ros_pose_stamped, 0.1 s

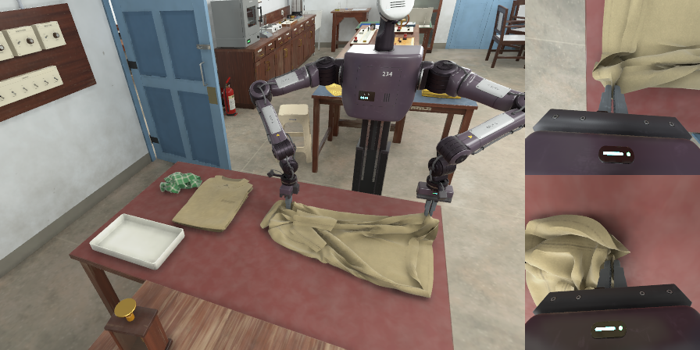R 415 -282 33, 7 0 -100, -100 -3 -7, 5. L 374 269 118, 0 0 -100, 7 -100 0, 4. Base. Camera 1441 124 932, -74 -38 -55, -41 91 -7
right_pose: {position: {x: 0.4151, y: -0.2825, z: 0.0330}, orientation: {x: -0.718, y: 0.695, z: -0.023, w: 0.025}}
right_gripper: {position: 0.0046}
left_pose: {position: {x: 0.3742, y: 0.2692, z: 0.1180}, orientation: {x: -0.999, y: -0.036, z: -0.002, w: 0.002}}
left_gripper: {position: 0.0038}
base: {forward: 0.0000, left: 0.0000, turn_left: 0.000}

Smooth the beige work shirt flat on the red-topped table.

right_pose: {position: {x: 0.4141, y: -0.2824, z: 0.0602}, orientation: {x: -0.720, y: 0.693, z: -0.023, w: 0.025}}
right_gripper: {position: 0.0000}
left_pose: {position: {x: 0.3729, y: 0.2690, z: 0.1447}, orientation: {x: -0.999, y: -0.036, z: -0.002, w: 0.002}}
left_gripper: {position: 0.0000}
base: {forward: -0.0001, left: -0.0001, turn_left: 0.000}
